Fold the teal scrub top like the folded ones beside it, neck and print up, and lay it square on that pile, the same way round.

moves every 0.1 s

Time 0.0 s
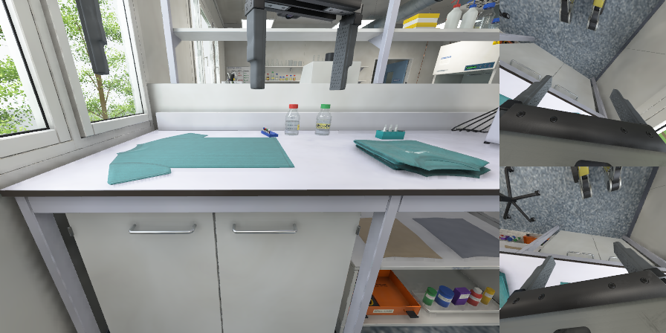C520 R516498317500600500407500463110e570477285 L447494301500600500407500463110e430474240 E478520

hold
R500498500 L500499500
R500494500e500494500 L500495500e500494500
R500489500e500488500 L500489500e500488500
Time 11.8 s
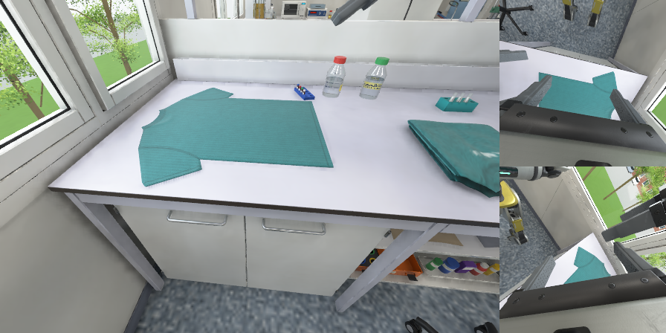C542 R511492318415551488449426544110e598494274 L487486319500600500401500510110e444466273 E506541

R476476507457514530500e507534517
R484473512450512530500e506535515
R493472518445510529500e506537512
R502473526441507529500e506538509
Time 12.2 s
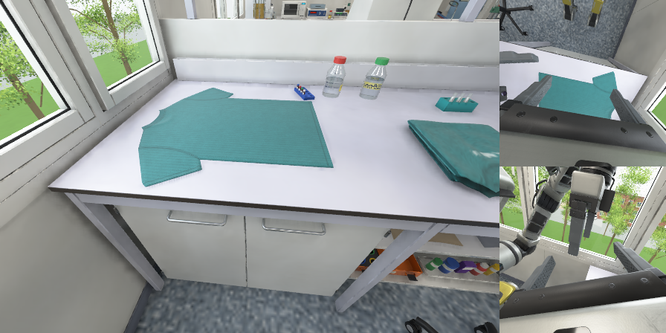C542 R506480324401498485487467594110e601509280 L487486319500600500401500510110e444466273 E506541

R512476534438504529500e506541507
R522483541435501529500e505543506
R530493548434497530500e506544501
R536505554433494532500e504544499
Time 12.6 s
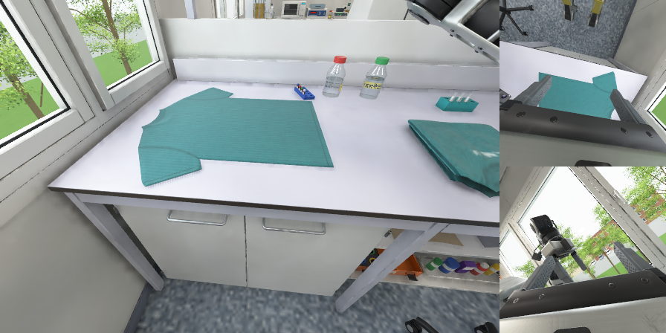C542 R516474343413452512481554582110e603526283 L487485319500600500401500510110e444466273 E506541

R540519557432491534500e504544496
R543533557433489535500e503542494
R544547554434487537500e503542490
R539559549436486539500
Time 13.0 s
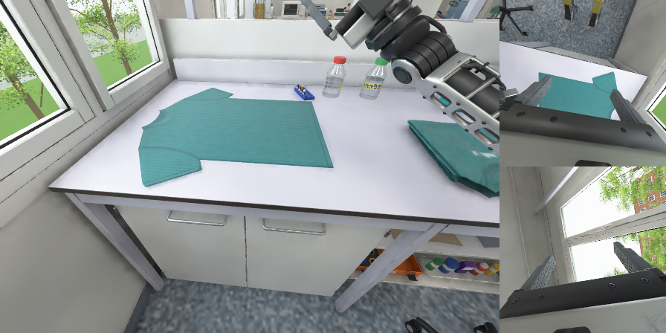C542 R534491367437444554434575500110e604544280 L487486319500600500401500510110e444466273 E506541

R526567541438486538500
R508572535440487533500
R496571530444492524500
R492568523450497516500e494505504
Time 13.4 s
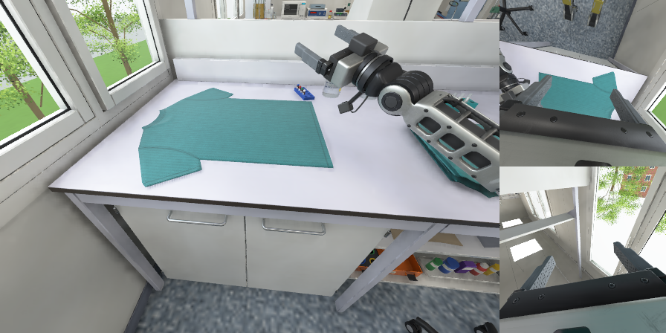C542 R537521381445479581416513447110e604553277 L487486319500600500401500510110e444466273 E506541

R494565515455500510500
R497561508459503506500
R499555502464505501500
R503548499469506495500
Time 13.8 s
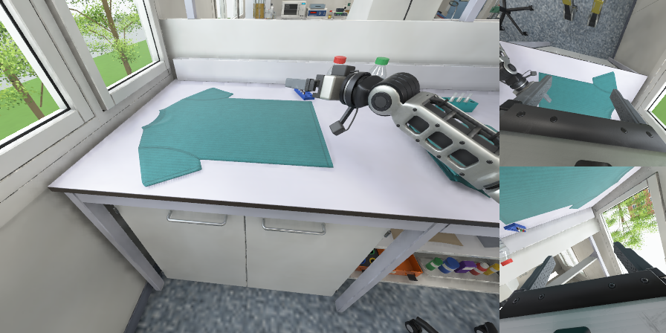C542 R536546384450524583414478455110e601553280 L487486319500600500401500510110e444466273 E506541

R508540497472506492500
R511535493475507491500
R512532490477507491500
R514528488478508491500e494492507
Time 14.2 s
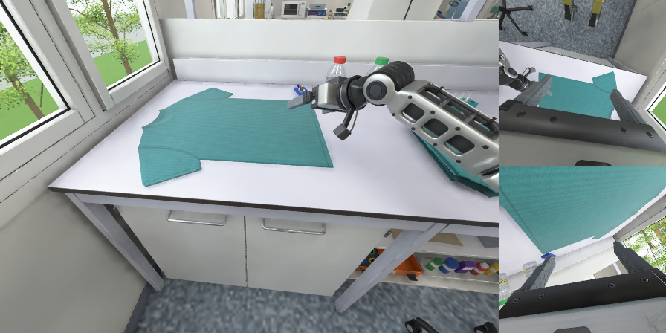C542 R541561381463558572407475473110e600549283 L487486319500600500401500510110e444466273 E506541

R515524486479508491500e493494507
R515520484481508491500e494494506
R515517483482507492500e495494505
R515514483484507492500e495494505
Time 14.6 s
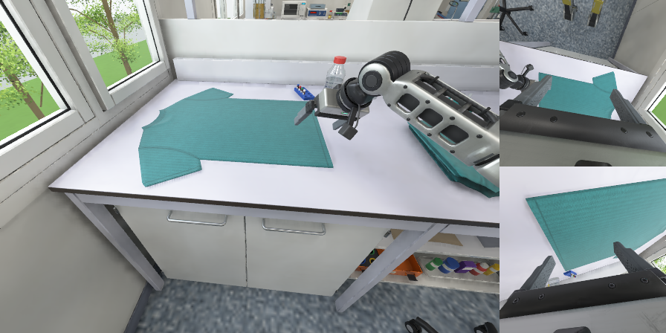C542 R547570374479580556402482490110e597547285 L487486319500600500401500510110e444466273 E506541

R514511483485507492500e495494505
R513508484487507493500e496495504
R512506485488506493500
R512505486489506494500
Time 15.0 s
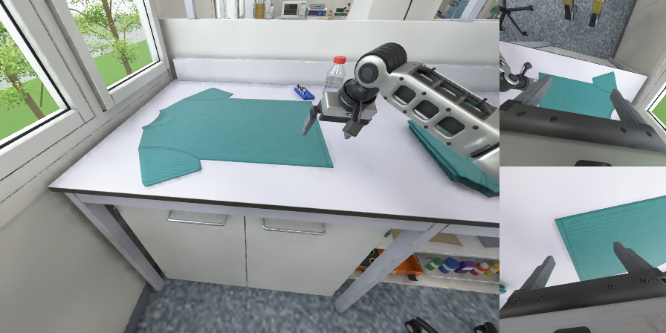C542 R553573367493591541400491502110e596545287 L487486319500600500401500510110e444466273 E506541

R510503487491505495500
R508501489493504495500
R506501490494503496500
R505501493495503497500
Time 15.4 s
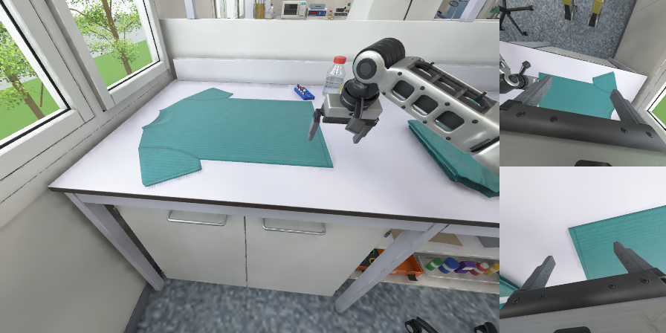C542 R556574363500595533400498508110e595543288 L487486319500600500401500510110e444466273 E506541

R504500495497502498500
R502500497498501499500
hold
hold
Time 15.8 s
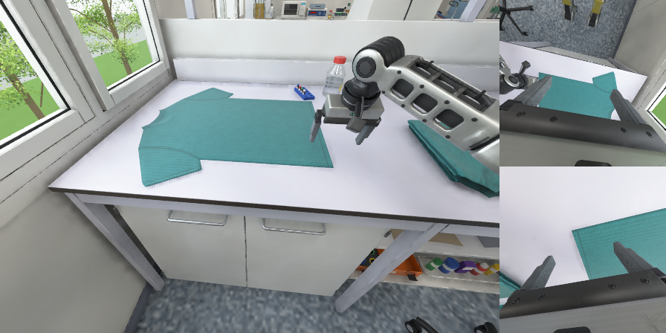C542 R557574361503596529401500510110e595542288 L487486319500600500401500510110e444466273 E506541

L495504502
R500500501500500500496 L490508504501500500497e483504506
R500501501 L486510506e478506509
L485512507501500500500e477507508
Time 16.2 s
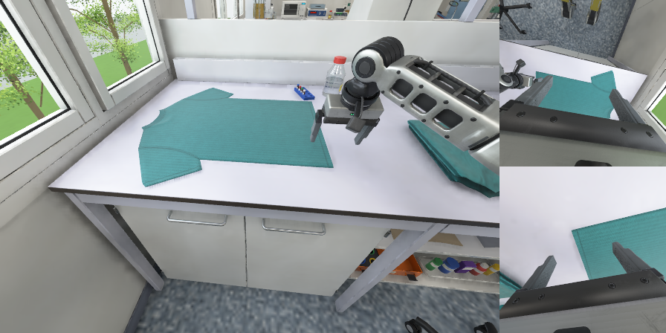C542 R557574361503596529401500510106e594542288 L483490321500600501401500510107e438467275 E506541

R501502500 L484514507502500500500
R501502500500500500495 L483515508502500500495
R500502501 L481516509502500499500
R500501501500500500496 L480519509502500499497
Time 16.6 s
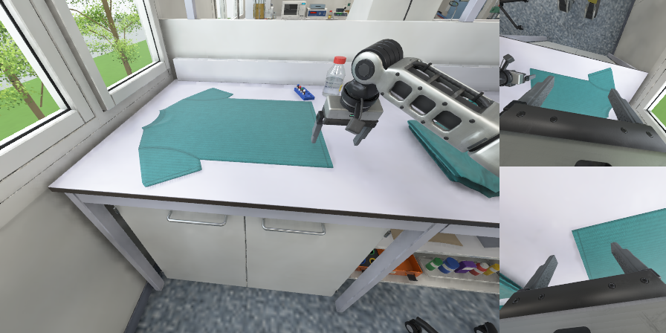C542 R557575362503596529401500510097e594542288 L475497325501600504401500510099e428470276 E506541

R500502501 L479521509502500500500
R500502500500500500497 L479522509502500500497
R500502501 L478523510503500500500e478508497
R500502501500500500496 L477525511503500500496e478508496
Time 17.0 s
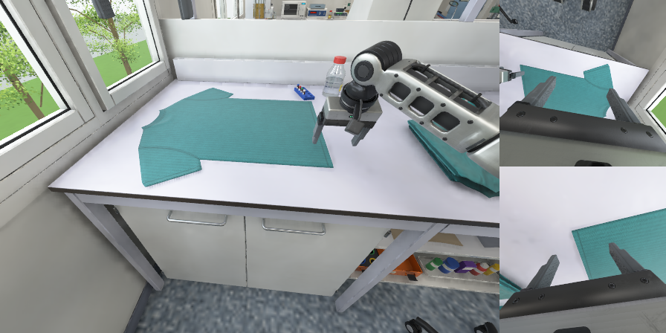C542 R557576362503596529401500510090e594543288 L466506329501600508401500510092e418473276 E506541

R500502501 L478526510503500500500e476512500
R500502501500500500496 L478528510503500500497e474518505
R500503501 L478529511503500500500
R500503501500500500495 L479530511503500499496
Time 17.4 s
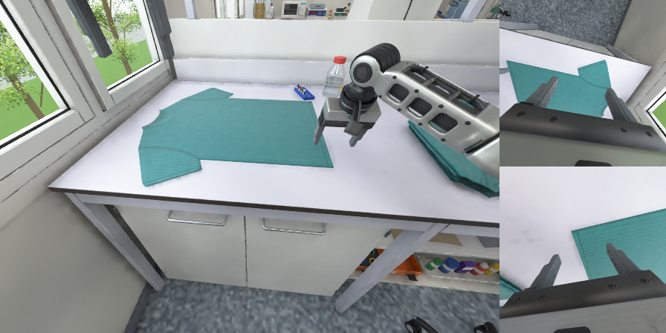C542 R557577362503596529401500510081e594543288 L456519334501599512401500510085e408480277 E506541

R500503501 L480531510
R500502501500500500496 L481531509503500500496
R500502501 L482532510503500500500e480521502
R500503500500500500496 L483532509503500500497e481523503
